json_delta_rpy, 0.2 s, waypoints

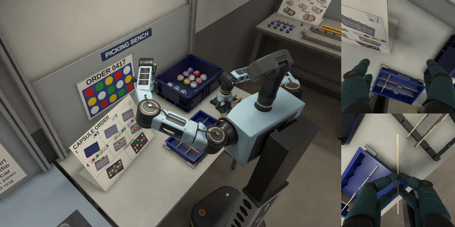R 350 -109 135, 0 -1 -100, -55 -84 1, 0, tips 19 -7 130, 19 6 130, -19 6 131, -19 -7 130. L 550 255 250, 0 0 -100, 64 -77 0, 112, tips 18 66 131, 19 -66 131, -19 -66 131, -19 66 131. Base. Camera -332 703 1160, 58 -38 -72, -55 -83 0

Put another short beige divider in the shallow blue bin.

{"right": {"position": {"x": -10.6, "y": 94.6, "z": 0.8}, "rotation": {"roll": 0.5, "pitch": 0.1, "yaw": 20.9}, "thumb": {"thumb_x": 0.0, "thumb_y": 11.7, "thumb_z": -5.9}, "index": {"index_x": 0.0, "index_y": -16.8, "index_z": -9.9}, "middle": {"middle_x": 0.0, "middle_y": -18.5, "middle_z": -10.5}, "ring": {"ring_x": 0.0, "ring_y": 17.0, "ring_z": -9.0}}, "left": {"position": {"x": -0.2, "y": -0.4, "z": 0.2}, "rotation": {"roll": 0.2, "pitch": 0.0, "yaw": -0.9}, "thumb": {"thumb_x": 0.0, "thumb_y": -0.1, "thumb_z": 0.0}, "index": {"index_x": 0.0, "index_y": -0.3, "index_z": -0.1}, "middle": {"middle_x": 0.0, "middle_y": 0.2, "middle_z": 0.3}, "ring": {"ring_x": 0.0, "ring_y": 0.2, "ring_z": 0.0}}, "base": {"forward": 0.3, "left": 0.7, "turn_left": -0.1}}
